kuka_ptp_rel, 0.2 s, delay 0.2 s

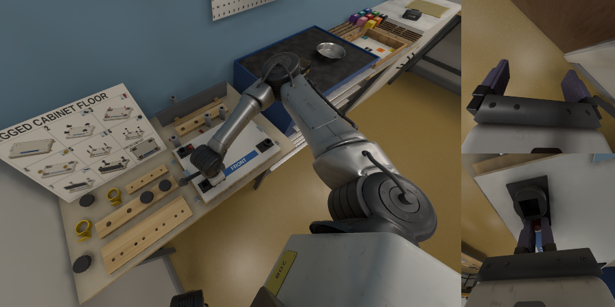R joints 88 42 -114 126 -106 74 13, 377 -169 888, -2 -6 -100, 97 -26 0, 14. L joints 24 -10 138 46 5 10 140, 79 360 392, -31 43 -84, 93 31 -19, 94. Torso joints 341. Base. Head -51 62. Camera 201 -51 1471, 30 -37 -88, -78 -63 0

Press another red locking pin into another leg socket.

R: PTP_REL {A1 -0.09, A2 -0.10, A3 0.00, A4 -0.06, A5 -0.07, A6 -0.05, A7 0.07}
R: GRIP(7.3)
L: PTP_REL {A1 -0.10, A2 0.14, A3 -0.02, A4 -0.25, A5 -0.01, A6 0.10, A7 -0.01}
